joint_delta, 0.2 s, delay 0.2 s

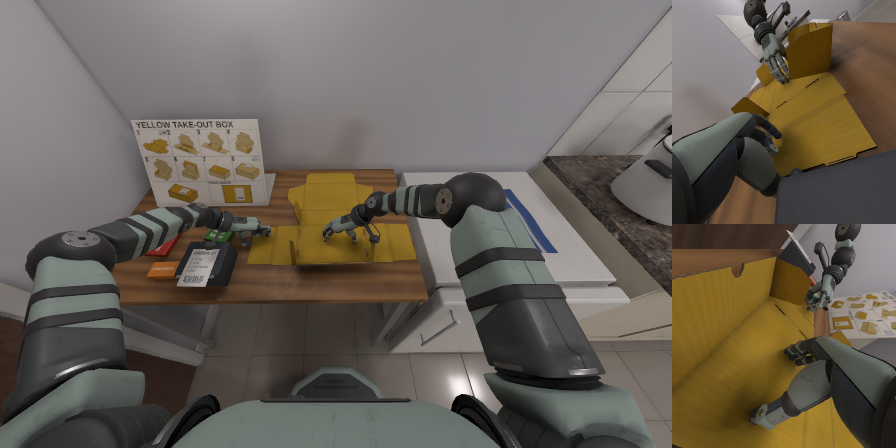R joints 105 -1 10 68 -32 -26 -62, 549 -16 13, -1 3 -100, 12 99 3, 81, tips 13 -7 103, 18 89 104, 3 90 105, -11 90 102. L joints 92 44 44 63 0 -50 -98, 554 257 5, -6 -23 -97, -39 90 -19, 32, tips 13 -8 91, 13 -70 92, 5 -37 63, -9 -33 55. Torso joints 757. Base. Head 0 52. Camera 127 0 634, 62 0 -78, 0 -100 0

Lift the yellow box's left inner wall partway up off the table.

R483495498483507486503500t500502500i500500500m501496502r500500500 L487496516502489505509499t499500501i500500500m500500500r500500500 T499 B500500500 E500499
